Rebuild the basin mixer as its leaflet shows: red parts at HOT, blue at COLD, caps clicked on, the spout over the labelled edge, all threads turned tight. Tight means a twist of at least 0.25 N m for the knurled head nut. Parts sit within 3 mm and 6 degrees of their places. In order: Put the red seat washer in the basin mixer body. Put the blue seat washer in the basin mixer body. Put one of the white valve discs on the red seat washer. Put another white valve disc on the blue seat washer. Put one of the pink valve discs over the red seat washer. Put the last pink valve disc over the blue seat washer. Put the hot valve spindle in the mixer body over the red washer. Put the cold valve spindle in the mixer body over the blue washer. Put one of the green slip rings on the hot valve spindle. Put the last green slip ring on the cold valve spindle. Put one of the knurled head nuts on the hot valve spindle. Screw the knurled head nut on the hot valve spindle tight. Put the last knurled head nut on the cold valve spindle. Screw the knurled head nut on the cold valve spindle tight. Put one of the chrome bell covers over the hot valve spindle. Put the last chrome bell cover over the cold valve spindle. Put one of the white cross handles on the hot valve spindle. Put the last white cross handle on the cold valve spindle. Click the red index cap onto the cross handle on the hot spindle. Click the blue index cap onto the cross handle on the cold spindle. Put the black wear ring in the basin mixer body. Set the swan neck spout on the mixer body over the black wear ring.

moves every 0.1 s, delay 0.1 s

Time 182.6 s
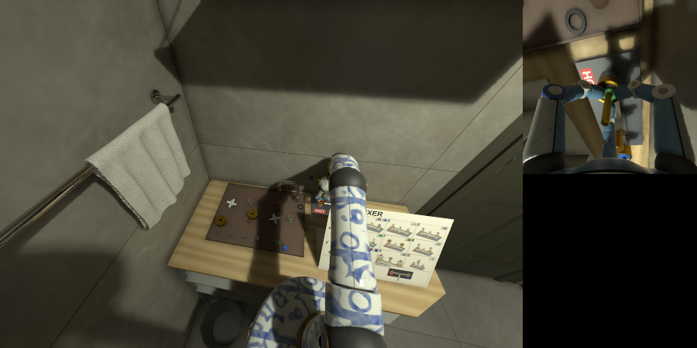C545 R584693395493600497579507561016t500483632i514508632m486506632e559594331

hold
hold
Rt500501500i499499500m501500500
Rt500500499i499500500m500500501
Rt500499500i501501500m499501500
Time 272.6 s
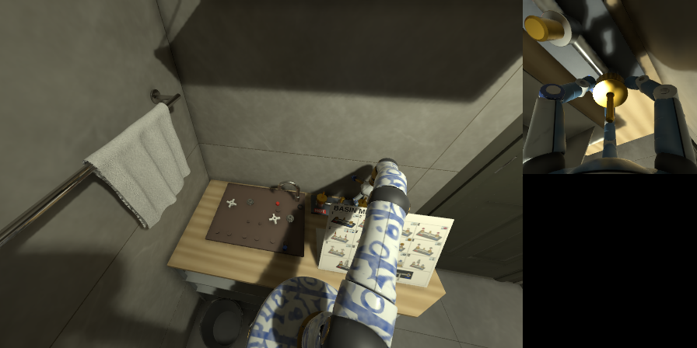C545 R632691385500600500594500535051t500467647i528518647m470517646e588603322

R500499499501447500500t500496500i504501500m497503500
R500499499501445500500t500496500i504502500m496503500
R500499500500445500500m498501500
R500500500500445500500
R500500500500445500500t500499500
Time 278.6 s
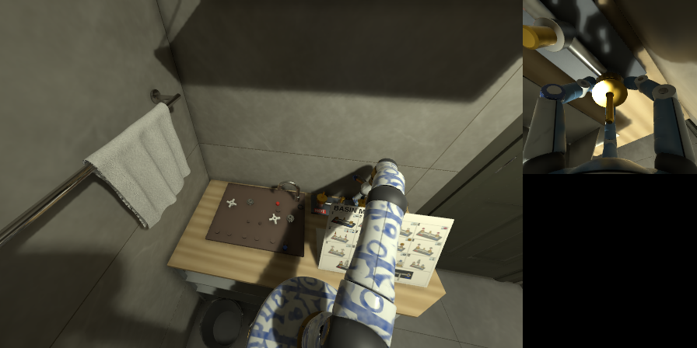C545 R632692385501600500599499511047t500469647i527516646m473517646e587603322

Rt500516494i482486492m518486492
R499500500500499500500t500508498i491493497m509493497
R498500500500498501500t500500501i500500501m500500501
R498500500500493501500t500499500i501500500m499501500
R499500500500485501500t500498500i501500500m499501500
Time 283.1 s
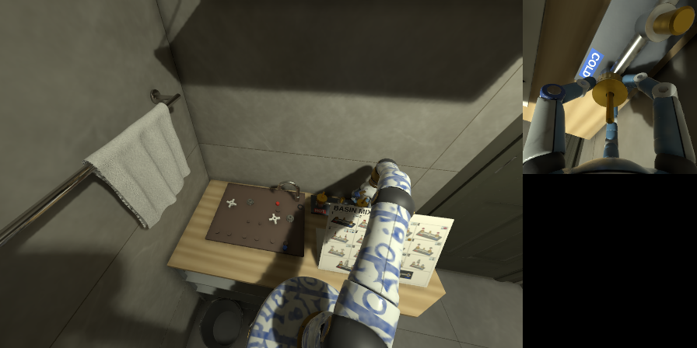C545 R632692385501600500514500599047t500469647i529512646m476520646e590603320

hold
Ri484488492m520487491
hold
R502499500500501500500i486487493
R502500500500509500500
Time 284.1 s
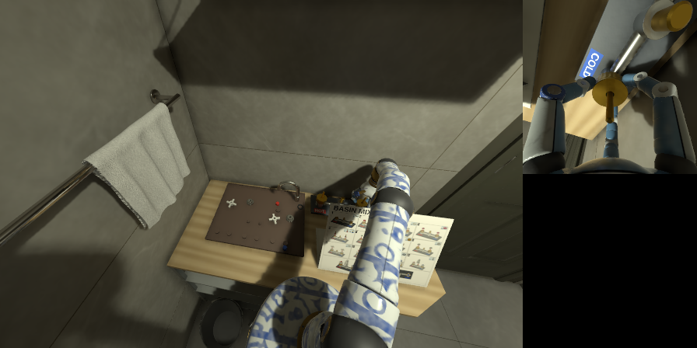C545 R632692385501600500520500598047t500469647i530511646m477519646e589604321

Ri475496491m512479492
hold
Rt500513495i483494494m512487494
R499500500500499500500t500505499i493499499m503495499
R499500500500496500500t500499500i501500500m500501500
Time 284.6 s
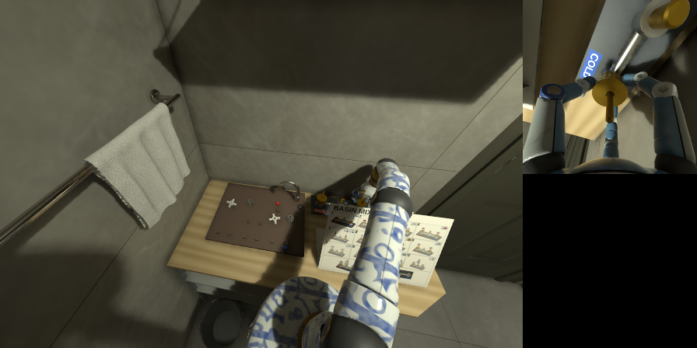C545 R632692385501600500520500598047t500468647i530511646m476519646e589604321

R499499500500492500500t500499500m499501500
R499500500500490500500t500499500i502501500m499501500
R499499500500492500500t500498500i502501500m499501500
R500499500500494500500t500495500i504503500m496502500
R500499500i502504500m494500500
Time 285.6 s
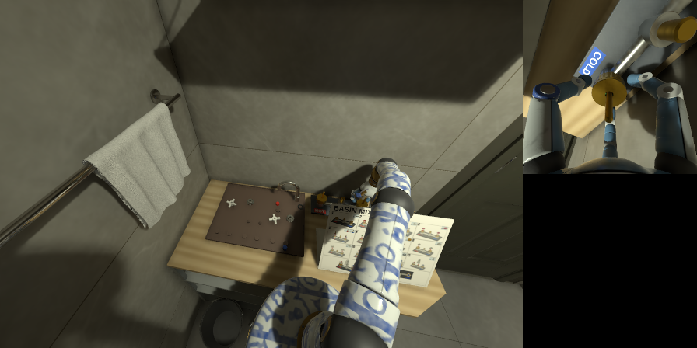C545 R632691385501600500504500600060t500462646i533518647m468520646e590603320

hold
R501500499
hold
hold
hold
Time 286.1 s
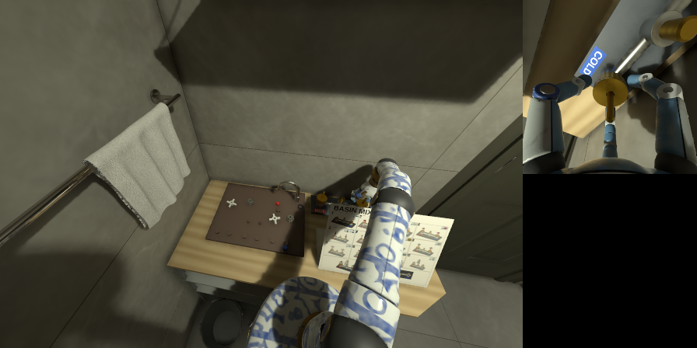C545 R632691385501600500504500600060t500462646i533519647m468520646e590603320

R500491500
R500480500
R499467500
R497461500
R484465499
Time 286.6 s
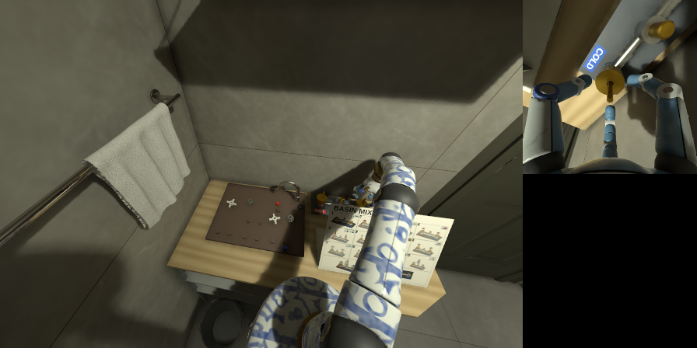C545 R632679385501600500505500600060t500462646i533519647m468520646e589596319

R469475497
R453488496
R442499495
R438507494
R437510494
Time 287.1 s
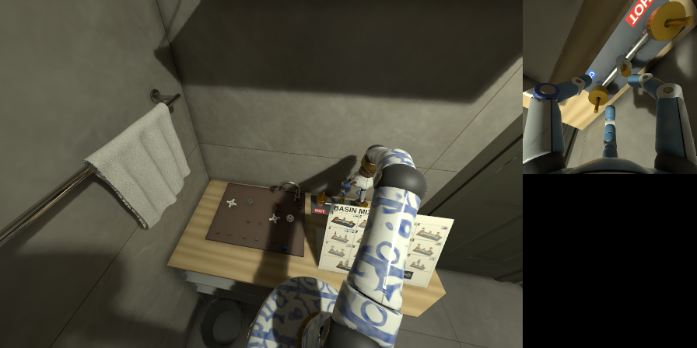C545 R610674384501600500505500600060t500462646i533519647m468520646e579579317

R438512493
R438513493
R438513493
R439514492
R439516491
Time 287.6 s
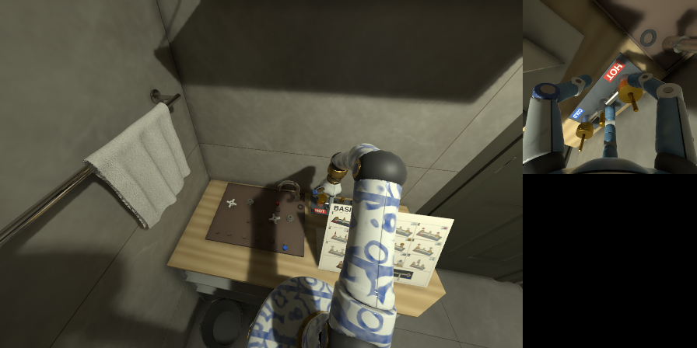C545 R574682380501600500505500600060t500462646i533519647m468520646e560568318

R440517491
R441519489500499501500
R443520489
R455519490
R470517493
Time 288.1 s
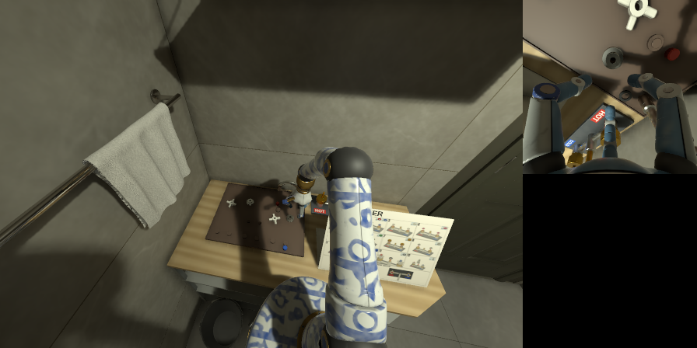C545 R545692375500600500504500600060t500462646i533519647m468520646e545569320

R485512496
R494508498
R498504499
hold
hold
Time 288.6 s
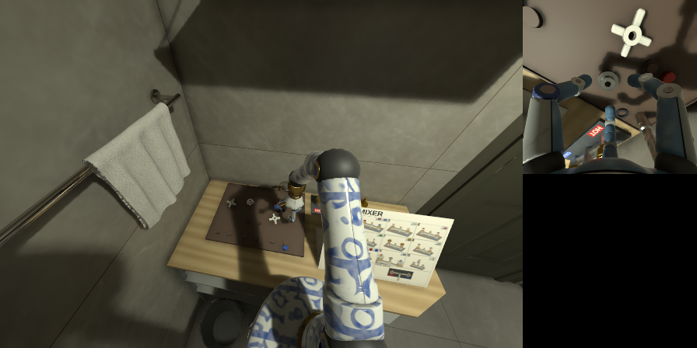C545 R540696374500600500504500600060t500462646i533519647m468520646e543571322

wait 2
R500508499t500504500i495498500m503497500
R501515498
R501516499t500504500i496498500m503497500
R501513499t500504500i496497500m504498500
R500509499t500504500i496497500m504498500
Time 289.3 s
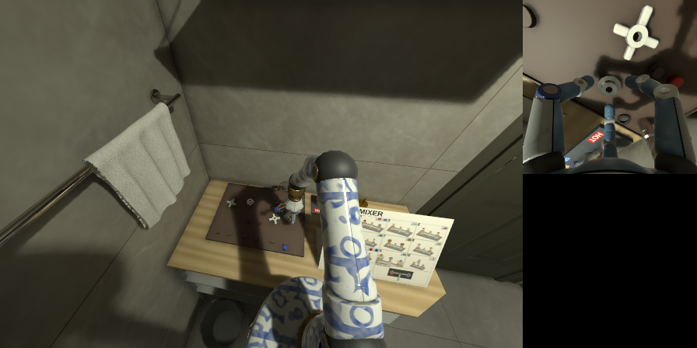C545 R540701374500600500504500600052t500466646i528517647m470517646e543574323

R500505500t500504500i496497500m504498500
Rt500504500i496498500m504498500
R500500500t500504500i495498500m504498500
Rt500504500i495498500m504498500
Rt500504500i495497500m504498500
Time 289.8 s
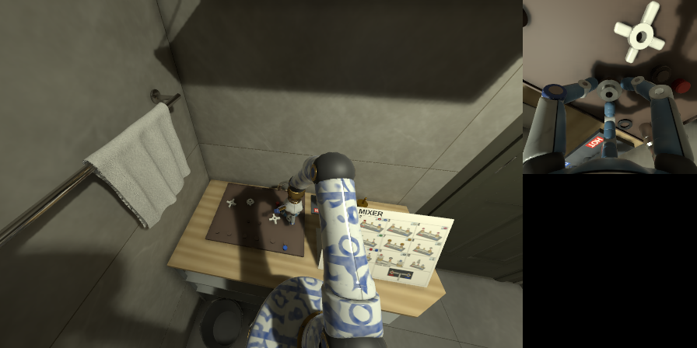C545 R540703374500600500504500600039t500472646i523513647m476514646e543576324

Rt500501500i500500499m504498500
Rt500502499i496497498m503498499
Rt500506498i491494496m508495497
Rt500508498i489493496m509495496
R500498500t500507497i490494496
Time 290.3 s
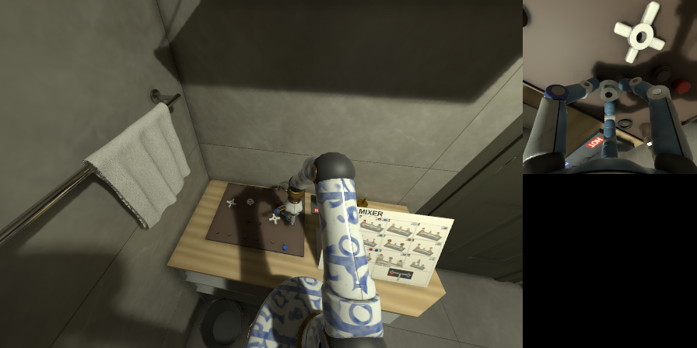C545 R540703374500600500504500600034t500474646i520512646m479512646e543576324

R500492500
R502485501t500507497
R510478505
R519473509
R531469516
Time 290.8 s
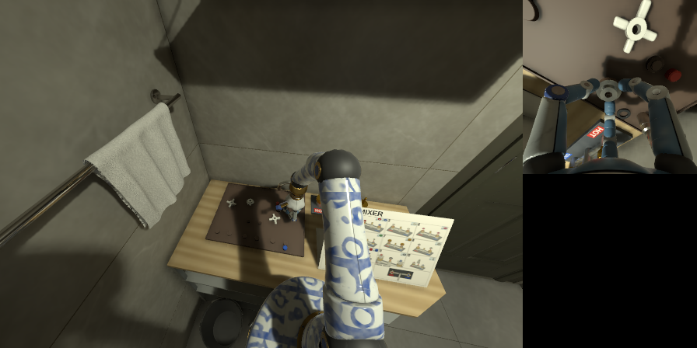C545 R544694376500600500504500600033t500474646i520512646m479512646e546571321

R540465522
R546465524
R547466525t500508497i490494495m509494495
R548468525t500509497i488493495m510493495
R547470524t500510496i487492494m511492494
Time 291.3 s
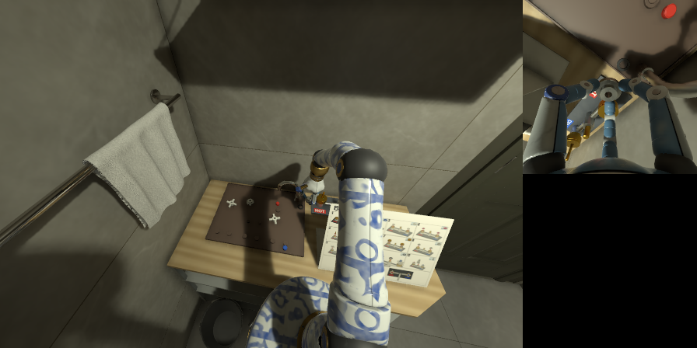C545 R565678386500600500504500600033t500474646i520511646m479512646e555569320

R541478521m511493495
R532486516
R520496510
R510503505t500505499i493496497m507497498
R504505503t500503500
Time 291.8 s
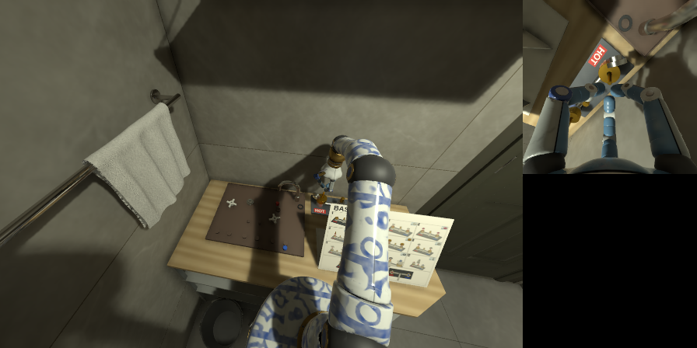C545 R583670395500600500504500600008t500484642i507504641m490505641e564577322

Rt500495505i506504506m495504506
R500501500t500496504i506504506m495503505
Rt500499503i504502505m497502504
R500500500t500504500i499499501m502499501
Rt500505500i497498500
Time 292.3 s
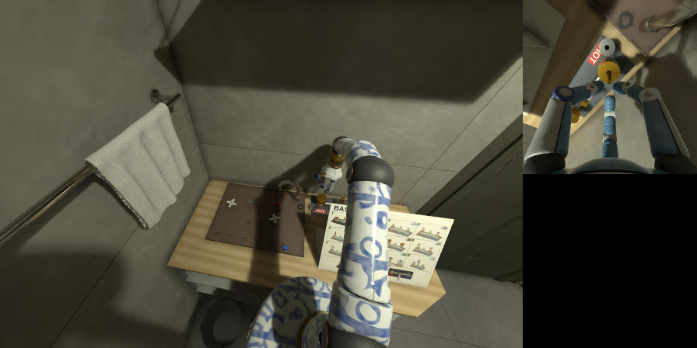C545 R583671395500600500504500600014t500483646i511506647m487508646e564577322

Rt500505500i496498500m504498500
Rt500504500i496498500m504498500
Rt500505500i496498500m504497500
R500499500t500505500i496498500m504497500
Rt500504500i496498500m504497500
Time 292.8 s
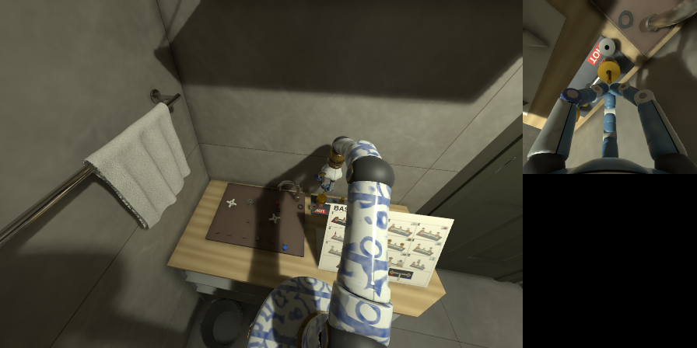C545 R583671395500600500504500600002t500490646i507504647m492505647e564577322

R499500500500496500500t500494500i507504500m494503500
R496502500501489499500t500488500i512507499m489507499
R491507500501479498500t500483499i516509499m485509499
R486514498501468496500t500482500i517510500m484510500
R483523494501458494500t500484500i515509500m485509500
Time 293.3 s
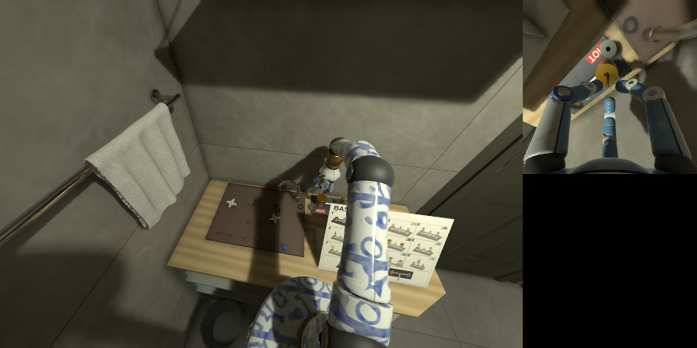C545 R581673395502600501482499598028t500477646i518511646m481511646e564577322

R480530489501450493500
R482532486501451493500
R486528485500461494500m498501500
R491521488499475495500
R496513494500488497500
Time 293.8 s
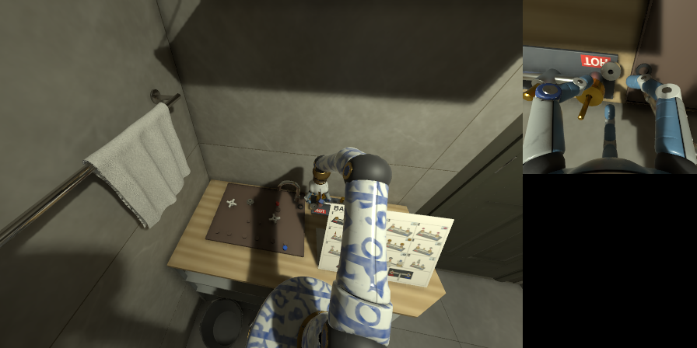C545 R572689389512599507416506553056t500464647i531518646m469518646e561575322

R500507498500496499500
hold
hold
hold
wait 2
R501508499t500501500m501500500
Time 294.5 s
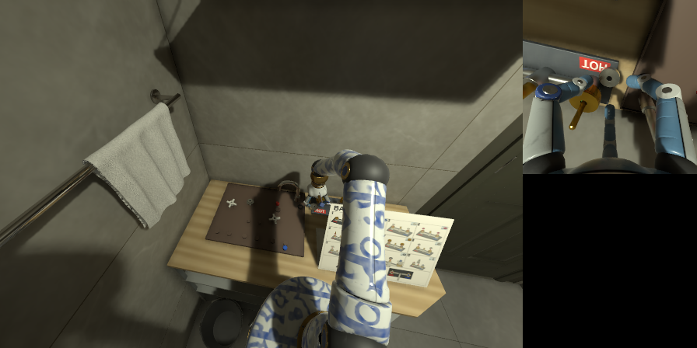C545 R572691388512599507414507550056t500464647i531518646m469518646e561576322

R502516499t500504499i496497499m505497499
R502520499500500501500t500502500i499499500m501499500
R502518500t500502500i498499500m502499500
R502514500t500506499i493496499m506496499
R501509500t500501500i499500500m501499500
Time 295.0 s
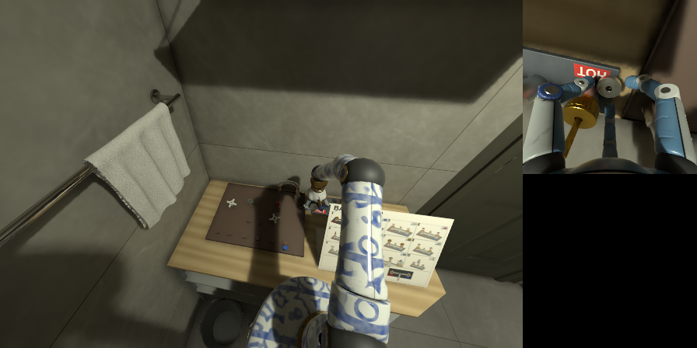C545 R573699388511599507414506550050t500467646i529516646m472516646e562580325

R500505500t500505499i494497499m506496499
R500503500t500498501i502501501m498501501
hold
hold
hold
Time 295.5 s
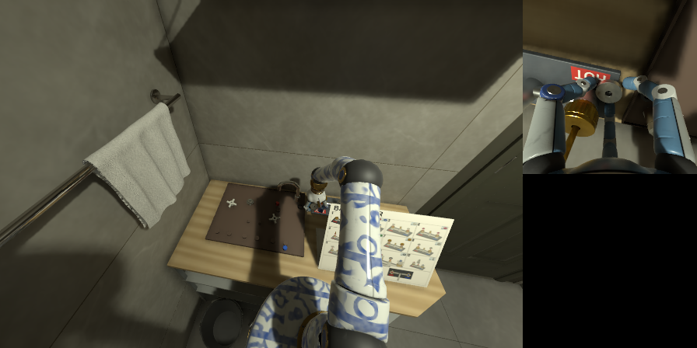C545 R573701388512599507414506550047t500468647i527515646m473515647e562582326

hold
Rt500505500i496498500m504498500
hold
Rt500506500i496498500m505498500
Rt500506500i496497500m504498500
Rt500506500i496497500m504497500
Rt500502499i499499499m501499499
